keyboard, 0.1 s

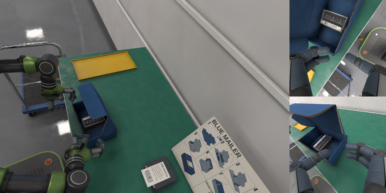R -101 755 360, 35 47 81, 90 6 -43, 36, tips 0 -27 130, 12 26 131, -12 26 130. L -261 776 541, 42 90 9, -61 35 -71, 35, tips 0 26 128, 12 -26 130, -12 -26 130. Base. Camera 913, 12 76 63, 99 -16 0

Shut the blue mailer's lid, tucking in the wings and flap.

R> d2 r3 w2 k2 l1 L> a3 r2 w12 k3 q4 l1 z2
